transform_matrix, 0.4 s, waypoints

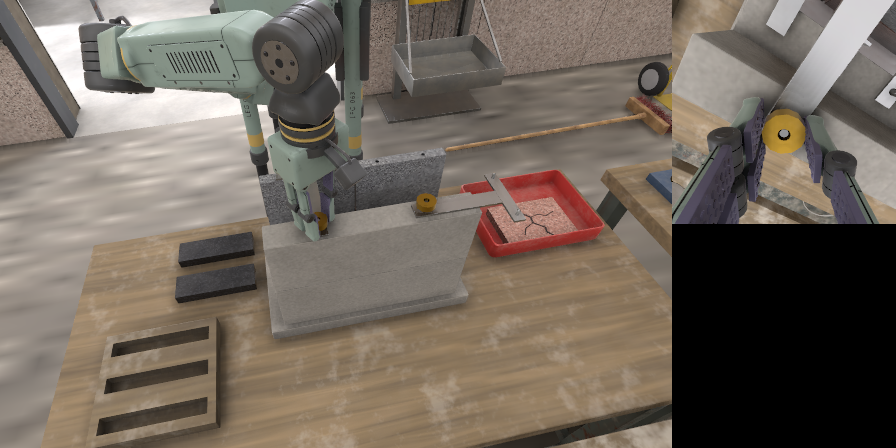R 646 116 284, 0 0 -100, -73 69 0, 27. Base. Camera 1032 190 711, -66 -8 -75, -8 100 -4
matrix: -0.685 -0.728 -0.001 0.646 -0.728 0.685 -0.001 0.116 0.001 0.000 -1.000 0.284; gripper: 0.027
base: 0.000 0.000 0.000

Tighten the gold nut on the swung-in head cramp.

matrix: -0.999 0.048 -0.001 0.646 0.048 0.999 0.000 0.117 0.001 0.000 -1.000 0.285; gripper: 0.000
